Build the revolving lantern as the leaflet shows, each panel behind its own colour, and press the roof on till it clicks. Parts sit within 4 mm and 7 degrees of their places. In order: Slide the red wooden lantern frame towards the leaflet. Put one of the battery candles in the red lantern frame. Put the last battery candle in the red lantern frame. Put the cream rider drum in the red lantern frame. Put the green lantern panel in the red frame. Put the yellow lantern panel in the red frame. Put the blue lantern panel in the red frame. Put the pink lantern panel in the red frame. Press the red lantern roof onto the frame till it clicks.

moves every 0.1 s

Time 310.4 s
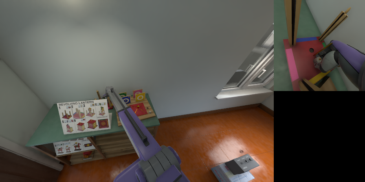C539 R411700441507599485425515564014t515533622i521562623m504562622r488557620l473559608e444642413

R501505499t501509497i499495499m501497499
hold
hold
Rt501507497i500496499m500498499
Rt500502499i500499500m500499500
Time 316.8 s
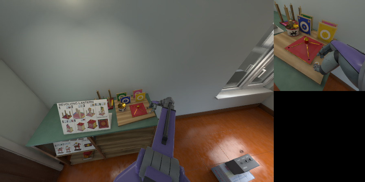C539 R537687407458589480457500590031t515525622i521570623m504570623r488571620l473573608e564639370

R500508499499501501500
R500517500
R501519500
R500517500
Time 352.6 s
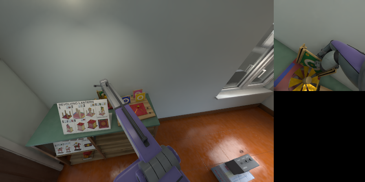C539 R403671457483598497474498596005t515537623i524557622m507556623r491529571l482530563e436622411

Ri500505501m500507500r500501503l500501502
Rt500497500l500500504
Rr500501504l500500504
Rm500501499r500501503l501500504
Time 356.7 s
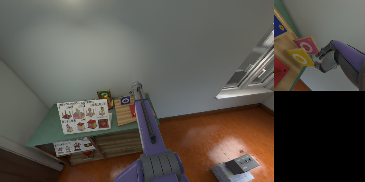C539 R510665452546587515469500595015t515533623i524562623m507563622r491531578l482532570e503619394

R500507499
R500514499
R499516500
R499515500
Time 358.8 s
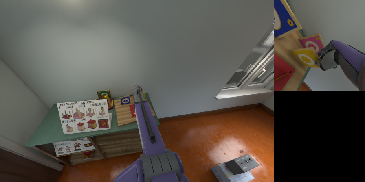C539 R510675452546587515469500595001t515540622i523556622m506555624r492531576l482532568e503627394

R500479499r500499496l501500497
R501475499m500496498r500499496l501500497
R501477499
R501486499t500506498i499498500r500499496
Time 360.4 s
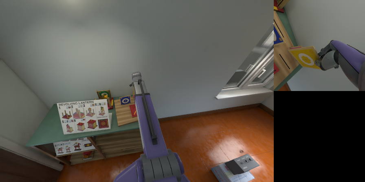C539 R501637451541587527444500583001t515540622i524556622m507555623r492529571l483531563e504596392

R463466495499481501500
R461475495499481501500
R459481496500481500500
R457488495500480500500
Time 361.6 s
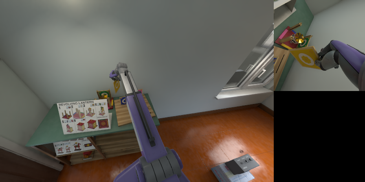C539 R446623445507588548401502511001t515540622i524556622m507555623r492529571l483531563e479583398

R458502496499481501500
R458503496500481501500
R461505496500482500500
R471508497499486500500
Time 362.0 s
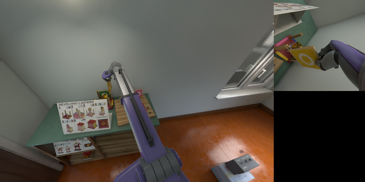C539 R427625443494588548401502483001t515540622i524556622m507555623r492529571l483531563e467584405

R483509498499491500500
R492506498500495501500
R497503499
R499501499
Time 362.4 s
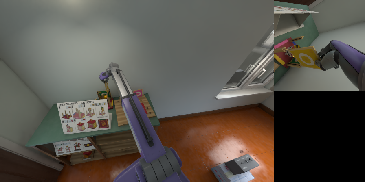C539 R422628442489588547403502474001t515540622i524556622m507555623r492529571l483531563e464586407

hold
hold
hold
R502503500499499500500
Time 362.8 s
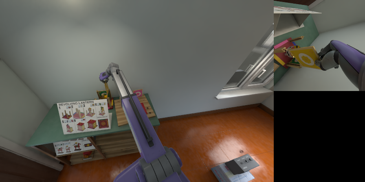C539 R422628442489588546403502474001t515540622i524556622m507555623r492529571l483531563e464587407

R502507501
R502510501
R501510500
R501510499
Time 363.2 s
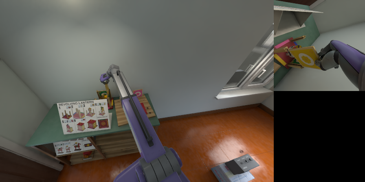C539 R422633443489588545404502473001t515540622i524556622m507555623r492529571l483531563e464590408

R501510499
R501506499
hold
hold
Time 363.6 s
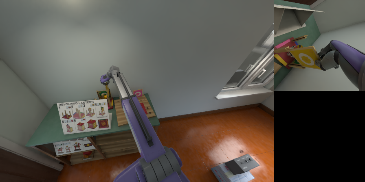C539 R422635442489588545404502473001t515540622i524556622m507555623r492529571l483531563e464593408

R501510499500501499500
R501522499
R501532499501500500500
R502539499
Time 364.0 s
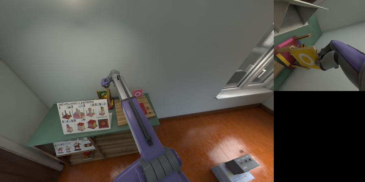C539 R422646442490588546404502474001t515540622i524556622m507555623r492529571l483531563e464600407

R502543499
R501543499
R501538499
R501532499
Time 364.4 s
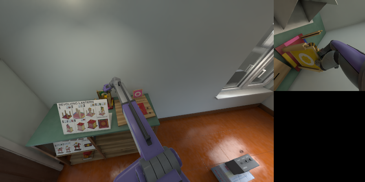C539 R422664442490588546403502474001t515540622i524556622m507555623r492529571l483531563e464616407

R501524499
R501516499
R501506499
hold
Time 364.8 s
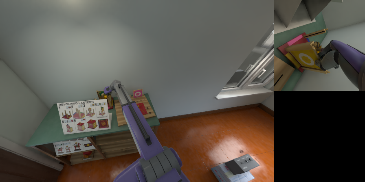C539 R422671442490588546404502474001t515540622i524556622m507555623r492529571l483531563e464623407

hold
R501499500t499504499i500499500l501500500
Rt500501500m500499500r500500499l501500500
Rt500499500i500501500m500501500r500500501l500500501
Rr500500501l500500501
Ri500501500m500501499r499500500
Rt500499500i500501501m500501500r500500499
Rt500497500i500503501m500503500
Rt500494500i500506501m500506500r500501501l500501502
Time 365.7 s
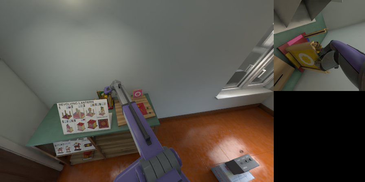C539 R422671442490588546404503474007t515537623i524559622m507558623r492529572l482531564e464623407

Ri500504501r500501503
Rt500497499l500501505
Rr500501503
Rr499501503l500501504
Rr499501503
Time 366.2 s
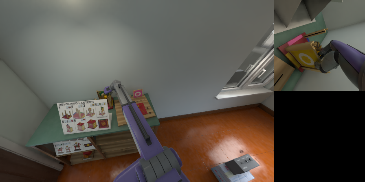C539 R422671442490588546404502474014t515533622i524562623m507562623r491531577l482532569e464623407

Rl500501502
hold
hold
R501489499
R501479499500501500500
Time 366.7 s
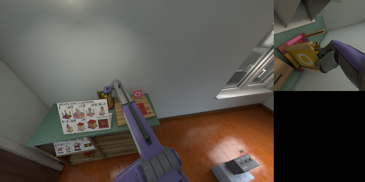C539 R422668442490588546403503474014t515533622i524562623m507562623r491532578l482532570e464622407

R504475499500506500500
R507476498500512500500
R512481497500516501500
R516486497501518501500
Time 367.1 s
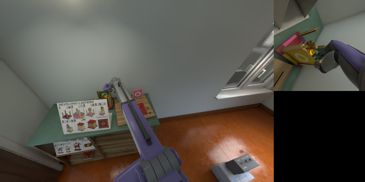C539 R426659442498588547400502493014t515533622i524562623m507562623r491532578l482532570e465614402

R518492497501518500500
R519496497501518500500
R520499497501518500500
R519500497501518500500
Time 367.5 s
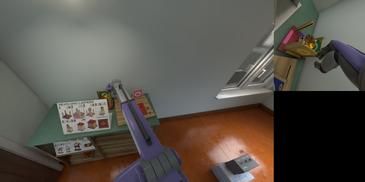C539 R434658441511588547402501520014t515533622i524562623m507562623r491532578l482532570e468612394

R519501497501518500500
R519503498501518500500
R519504498500518499500
R519504497500518499500
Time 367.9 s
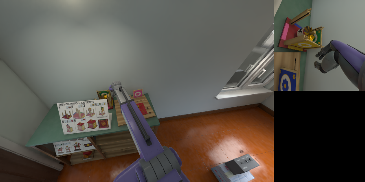C539 R443659440523588542411501545014t515533622i524562623m507562623r491532578l482532570e469614388

R519503497501518499500
R519503497501518500500
R519504498501518500500
R520504498500518499500
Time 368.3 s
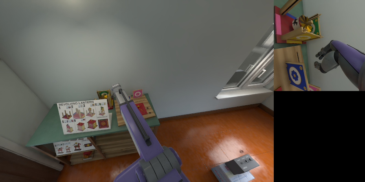C539 R451661439533587536426500567014t515533622i524562623m507562623r491532578l482532570e469616383

R520503498500518499500
R520503498501519499500
R520504498501519499500
R519504498500518499500
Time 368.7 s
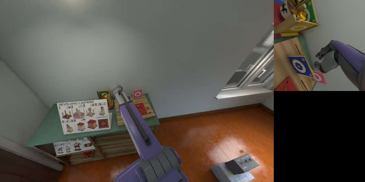C539 R460663439542587526447500585014t515533622i524562623m507562623r491532578l482532570e468617382

R518504498500517499500
R518503498500516499500
R513502499500512499500
R509502499500508499500
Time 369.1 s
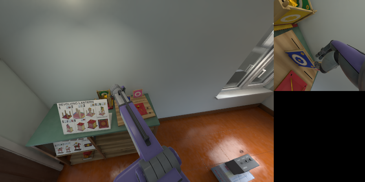C539 R466664438547587517466500594014t515533622i524562623m507562623r491532578l482532570e468619382

R505501499500505499500
R503500499
R501500499499501500500
hold
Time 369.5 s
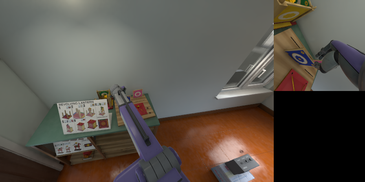C539 R467665438548587515469501595014t515533622i524562623m507562623r491532578l482532570e467619383

R501499500
hold
hold
R501507499501500500500
R501515499
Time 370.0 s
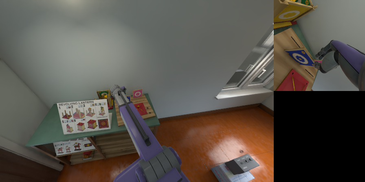C539 R467667438548587515469500595014t515533622i524562623m507562623r491532578l482532570e467620383

R501517500
R500515500501499500500
R501513499
R501511499
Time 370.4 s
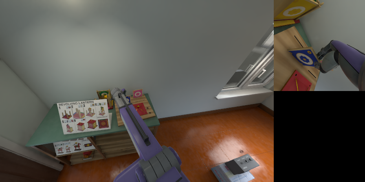C539 R467674438548586516469500595014t515533622i524562623m507562623r491532578l482532570e467626382

R501507500
hold
hold
Rt500501501i500498500m500498500
Rt500504501i500495499m500494500
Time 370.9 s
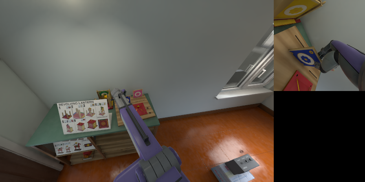C539 R467675438548586516469500595013t515533622i524561623m507561623r491532578l482532570e467628382

Ri500495499
Rt500506500i500495499m500494500
Rt500506500i500495499m500494500
Rt500506500i500495499
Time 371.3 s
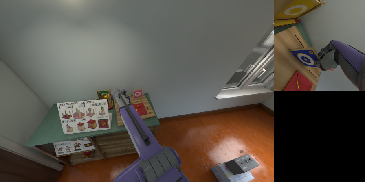C539 R467675438548586516469500595002t515538623i524555621m507555624r491532578l482532570e467628382

Rt500502499i500499500m499498499
Rt500506497i499499500m499497498r500499497l501500499
R501498499r500499496l501499497
R501489499t501508497i500497499m500495498l501499496
R501479500i500497499r500499496l501499496
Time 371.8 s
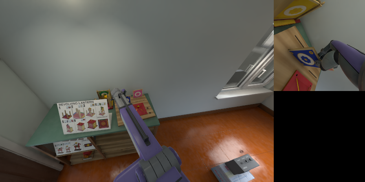C539 R467673438548586516469499595001t515539622i523555621m506554623r491531576l482531567e467626382

R501475500r500499496l501500497
R500477500
R501486499t500507498r500499496l501500499
R501494499
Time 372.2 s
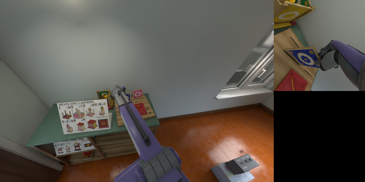C539 R467665438548586516469500595000t515539622i524555621m507554623r491530572l483531564e467619382

hold
hold
R500486500500497500500
R499471499500493500500
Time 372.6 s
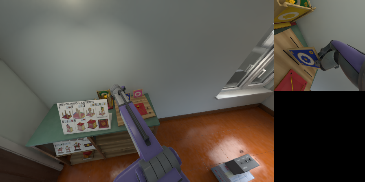C539 R467662438548586517467500594000t515539623i524555621m507554623r491529571l483531563e468617382

R496459498500489500500
R493452499500486500500
R487450499499484500500
R480452499499483500500
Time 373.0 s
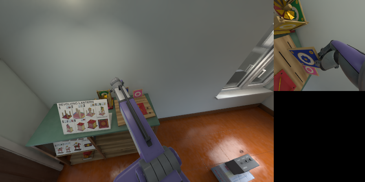C539 R463643438544586526449500586000t515539623i524555621m507554623r491529571l483531563e470601381

R473459499500482500500
R468466499500482500500
R466475499500482500500
R463483499500482500500
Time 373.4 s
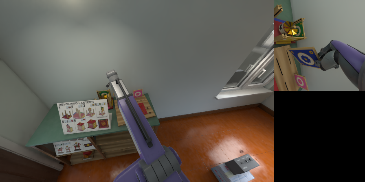C539 R449628437536586536428501569000t515539623i524555621m507554623r491529571l483531563e466588381

R463489499500482500500
R462493499500481500500
R463498499500481501500
R462501500499482501500
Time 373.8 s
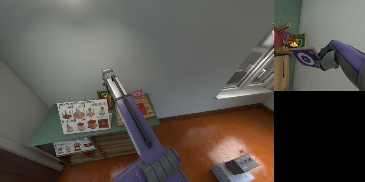C539 R432625437525586545412502547000t515539623i524555621m507554623r491529571l483531563e459585384

R462503500499482500500
R462503499500481500500
R462503499500481500500
R462503500500482500500
